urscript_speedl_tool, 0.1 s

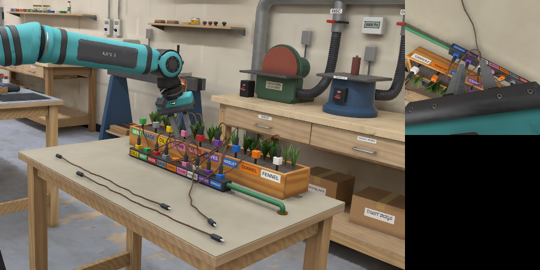R -42 309 1404, 29 94 17, -95 26 15, 29. Camera 505, 1 22 98, 100 -6 0

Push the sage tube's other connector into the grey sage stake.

speedl(in_tool([0.167, -0.088, 0.004, -0.18, 0.32, -0.61]), a=5)
rq_move(189)
